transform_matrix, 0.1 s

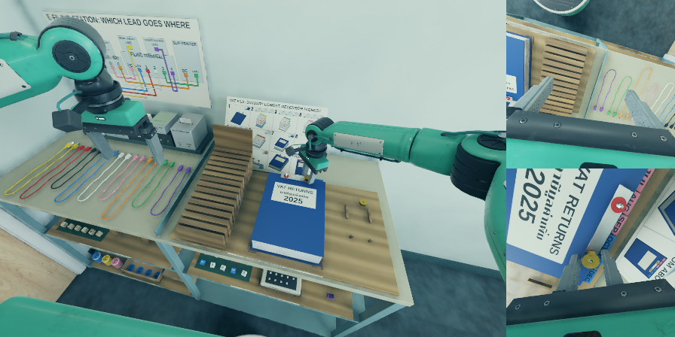R 707 -106 96, 1 0 -100, 86 51 1, 32. L 435 324 379, 0 0 -100, 0 100 0, 110. Base. Camera 137 14 680, 70 11 -70, 16 -99 0
right matrix: -0.510 0.860 0.006 0.707 0.860 0.510 0.001 -0.106 -0.002 0.006 -1.000 0.096; gripper: 0.032
left matrix: -1.000 0.000 -0.002 0.435 0.000 1.000 -0.002 0.324 0.002 -0.002 -1.000 0.379; gripper: 0.110
base: 0.000 0.000 0.000

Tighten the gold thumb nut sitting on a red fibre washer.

right matrix: -0.845 0.535 0.006 0.707 0.535 0.845 -0.002 -0.106 -0.006 0.002 -1.000 0.096
left matrix: -1.000 0.000 -0.003 0.435 0.000 1.000 -0.001 0.324 0.003 -0.001 -1.000 0.379
